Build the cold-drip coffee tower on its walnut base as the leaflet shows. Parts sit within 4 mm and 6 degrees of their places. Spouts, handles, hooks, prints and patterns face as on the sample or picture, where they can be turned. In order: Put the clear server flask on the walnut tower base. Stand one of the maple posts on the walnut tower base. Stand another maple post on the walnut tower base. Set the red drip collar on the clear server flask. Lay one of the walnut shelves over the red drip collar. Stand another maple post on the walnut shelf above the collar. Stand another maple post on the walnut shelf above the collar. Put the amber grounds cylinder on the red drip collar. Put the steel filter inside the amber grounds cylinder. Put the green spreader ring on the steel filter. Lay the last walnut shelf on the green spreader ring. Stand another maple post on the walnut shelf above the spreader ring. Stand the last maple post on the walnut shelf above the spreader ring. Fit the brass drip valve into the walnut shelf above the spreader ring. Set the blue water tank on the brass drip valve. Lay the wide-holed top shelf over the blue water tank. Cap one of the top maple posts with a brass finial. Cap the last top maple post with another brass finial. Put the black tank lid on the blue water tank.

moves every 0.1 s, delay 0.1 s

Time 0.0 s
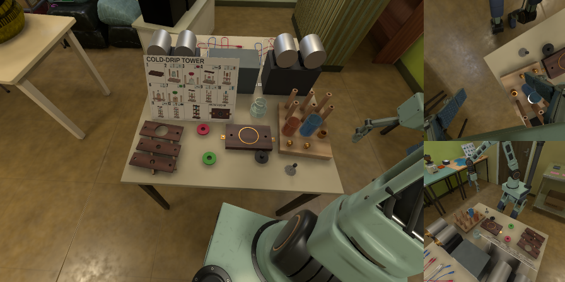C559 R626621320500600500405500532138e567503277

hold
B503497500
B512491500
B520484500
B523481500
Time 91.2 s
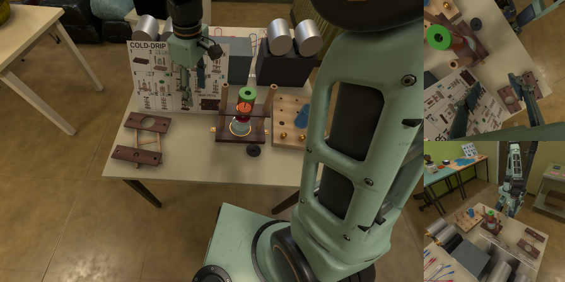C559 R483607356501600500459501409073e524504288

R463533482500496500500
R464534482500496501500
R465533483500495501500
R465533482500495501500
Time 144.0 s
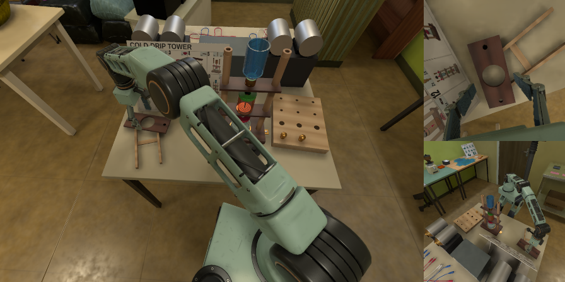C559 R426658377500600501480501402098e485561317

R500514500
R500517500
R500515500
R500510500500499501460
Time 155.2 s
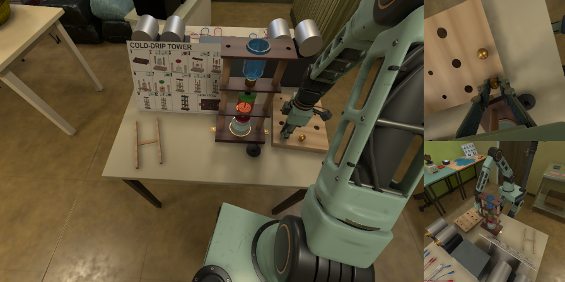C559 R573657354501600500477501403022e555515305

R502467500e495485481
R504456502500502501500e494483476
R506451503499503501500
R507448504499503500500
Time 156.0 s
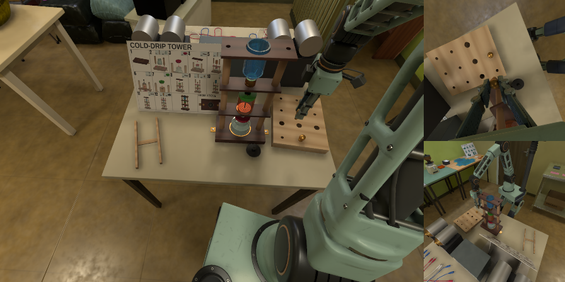C559 R576617356500600501470501405022e549502284

R501448504499504500500
R499448504500504500500
R496448505500503500500
R493450504500503500500
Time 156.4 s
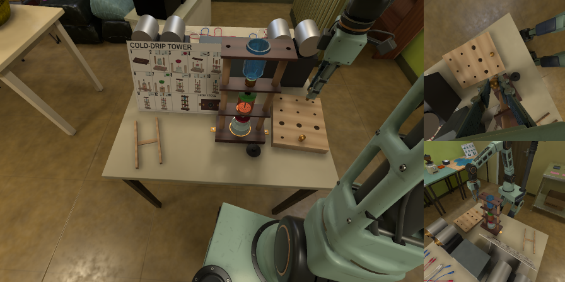C559 R576595358501600501465501406022e547499278

R489449505500504500500
R484451505500504500500
R479454505499504500500
R473458506499504500500
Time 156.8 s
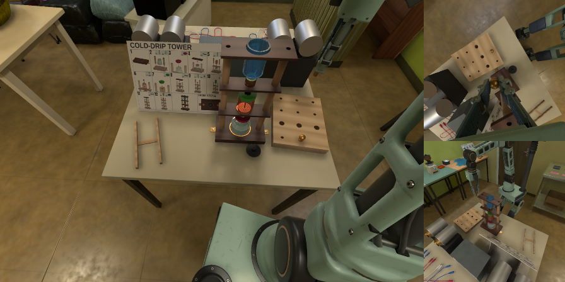C559 R570573360501600501459501409022e545498275

R468460506500503500500
R463466505500503501500
R457470506500504501500
R454477507500504500500
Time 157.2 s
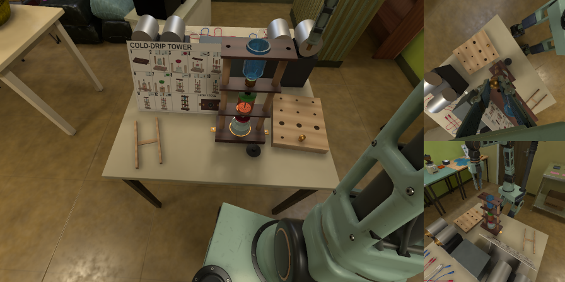C559 R556556362501600500454501411022e543498276

R451482506500503500500
R450489506500503501500
R448495507500504501500
R448502508500504501500
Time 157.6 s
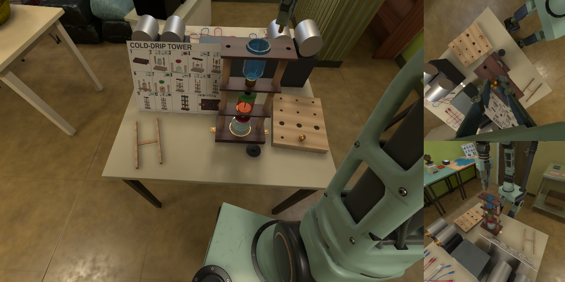C559 R535549365501600500450501414022e538500280

R451509508500503500500
R457515507500503501500
R465519507500502501500
R479518504
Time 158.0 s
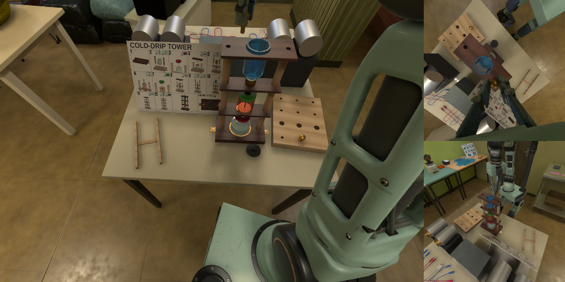C559 R514554368501600500445500416022e533502285

R491514501
R498508499
hold
hold
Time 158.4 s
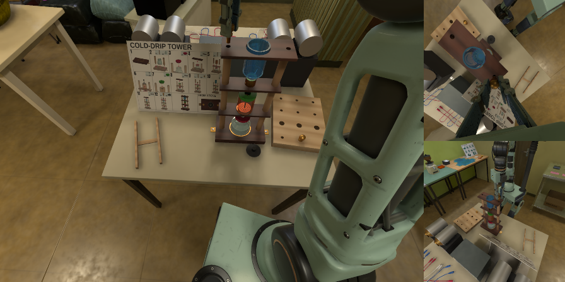C559 R510559369500600500445500416022e533502285

hold
R501501500
R501503500
R501505500501500500500
R501506500
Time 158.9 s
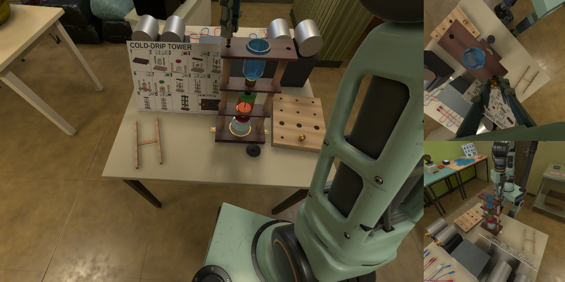C559 R511560369500600500445500416022e533502285

R500506500
R500505500
hold
hold
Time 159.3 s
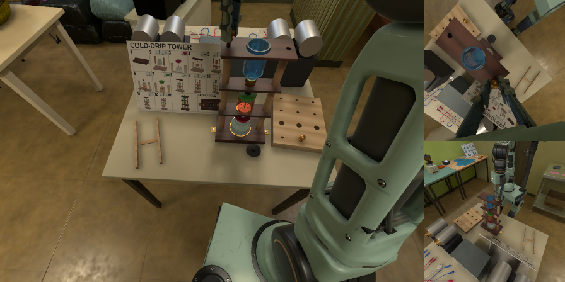C559 R511563369500600501445501416022e533501284

hold
R500502500
R500505500
R500507500
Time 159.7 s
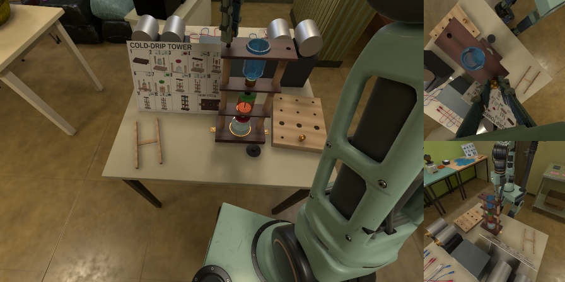C559 R511563369500600501445501416022e533501284

R500508501
R500510501
R500512500
R500511500
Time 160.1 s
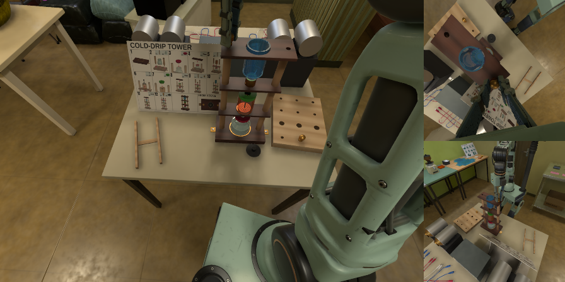C559 R511566369500600501445501416022e533501284

R500510500
R500511501
hold
hold
R500505501
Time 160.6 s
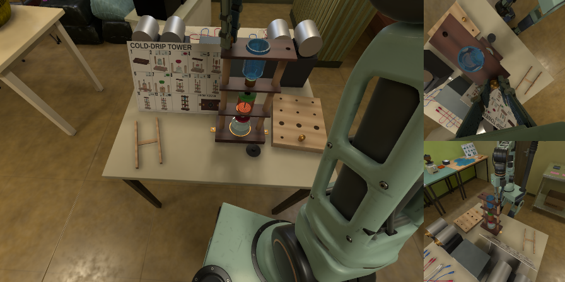C559 R511567369500600502445501416022e533501284

R500501501499500500510
R500500500
hold
hold
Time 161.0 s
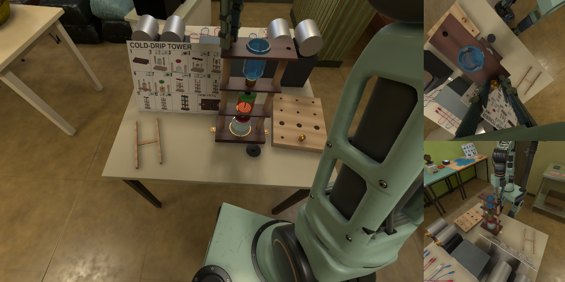C559 R511566369500600501445501416032e533501283

R500498501
R500493501
R500488500
R500485500
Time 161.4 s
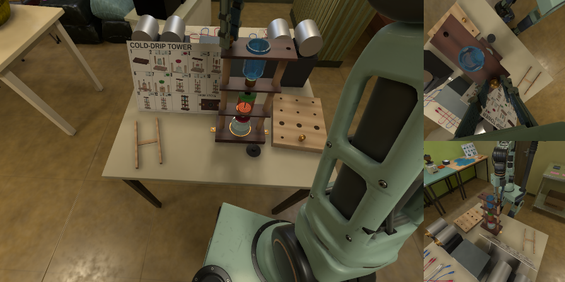C559 R511564369500600501445501416032e533501284

R500485500
R500491500
R500496500
hold
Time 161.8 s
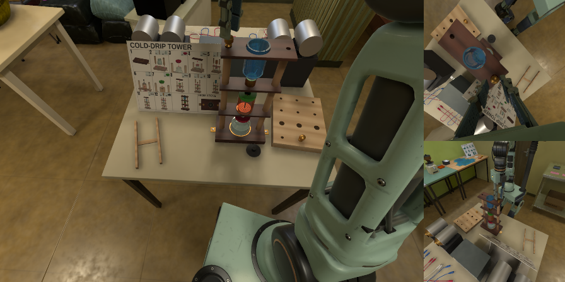C559 R511559369500600501445501416032e533502284

hold
R500500500499500500468
hold
hold
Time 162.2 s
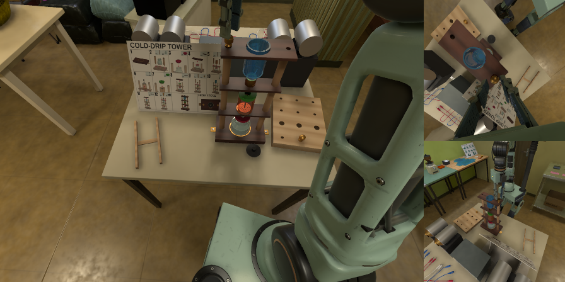C559 R511559369500600500445500416028e533502285

hold
hold
hold
R500501500
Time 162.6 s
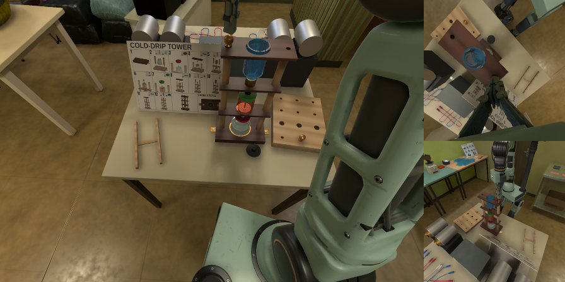C559 R511559369500600500445500416000e533502285

R500503500
R500505500
R500508500
R500510501
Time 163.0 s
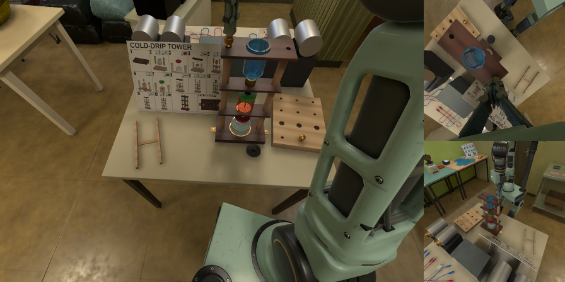C559 R511561369500600500445500416000e533502285

R500511500
R500515501
R500518501
R500520502
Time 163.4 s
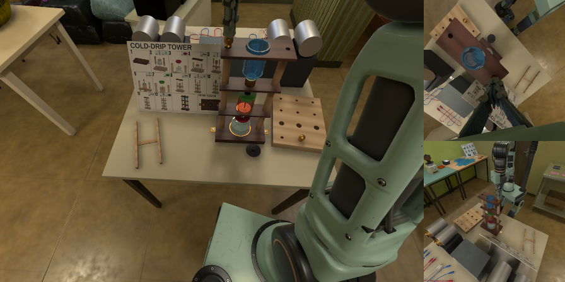C559 R510562369500600501445501416000e533502285

hold
hold
R500514502
R501506502
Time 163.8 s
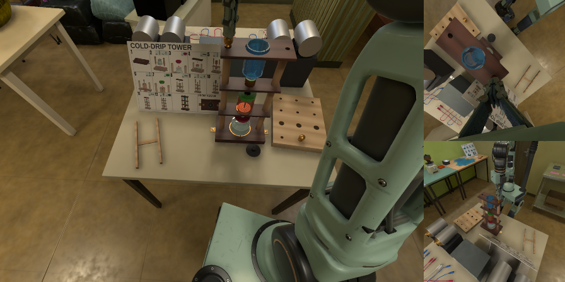C559 R510561369500600501445501416000e533502285

R503494501
R508482498500501499500
R522475492
R537477486500502500500
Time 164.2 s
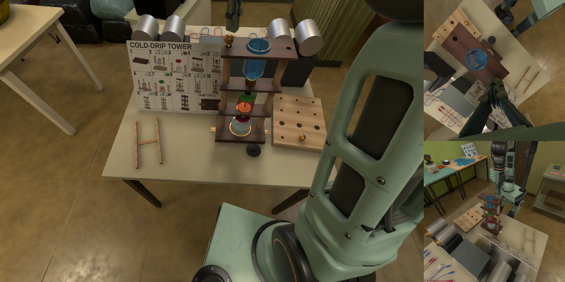C559 R513556368501600500445501417000e533502284

R549487483500503500500
R551495482500504500540
R551502483499504500540
R551510484499504500540
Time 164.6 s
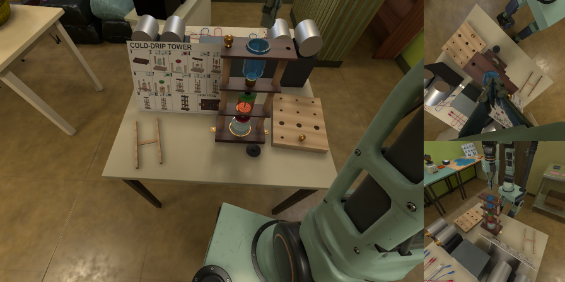C559 R536552360500600500440500420012e540498274

R550519486500505500532
R546525487500504499500
R543532489500504499500
R539537491500504499500
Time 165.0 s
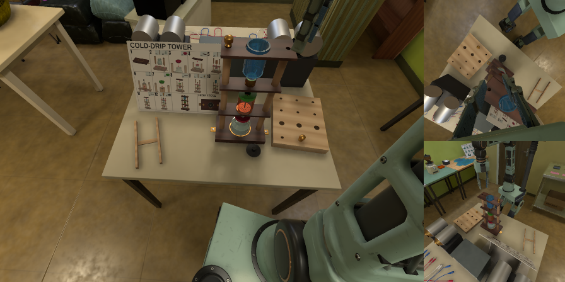C559 R557563354500600500435500424043e543496268

R535542493500504499500
R531544495500504499500
R528547497500504500500
R526548497500504500500
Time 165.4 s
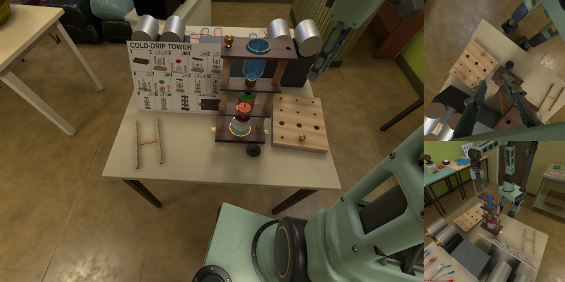C559 R571582352500600500431500428043e545497269

R524551498500505499500e503505517
R522551498500504499500
R519552499500504499500
R519551500500504499500
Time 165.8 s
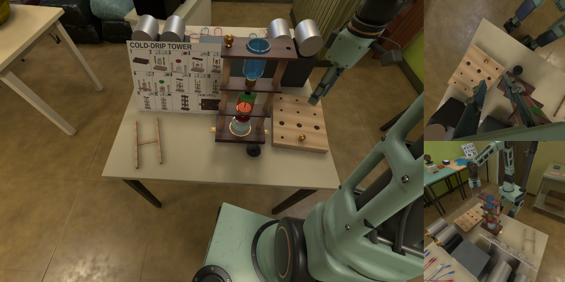C559 R581604351500600500426500432043e547499278

R518553500501504500500
R516552500501504500500
R514553499500505499500
R512554501500504499500
